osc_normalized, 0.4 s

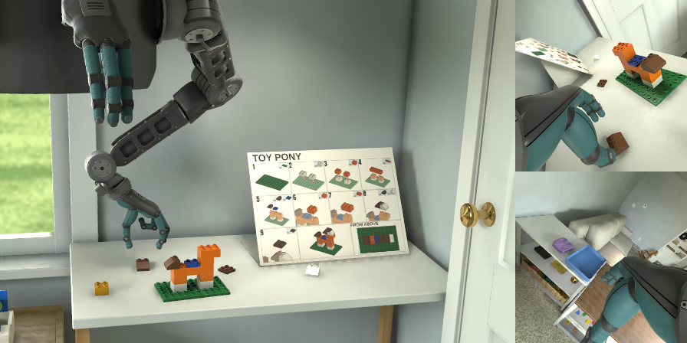R 632 -73 1355, 0 0 -100, 100 0 0, 96, tips 15 -12 123, 21 106 124, 4 106 125, -13 107 122. L -185 205 848, 1 0 -100, -26 -97 0, 57, tips 15 -11 124, 23 -83 125, 6 -82 125, -10 -40 66. Base. Camera 1579 -300 1535, -88 40 -26, 41 91 3

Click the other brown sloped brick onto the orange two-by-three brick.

[0.000, 0.000, 0.000, 0.000, 0.000, 0.000, -1.00, 0.000, 0.000, 0.000, 0.000, 0.000, 0.000, 0.000, 0.000, 0.000, 0.000, 0.000, 0.000, -0.015, -0.014, -0.059, 0.001, -0.009, 0.085, -0.19, 0.000, 0.000, 0.000, 0.000, 0.000, 0.000, 0.000, 0.000, 0.000, 0.000, 0.000, 0.000, 0.000, 0.000, 0.000]
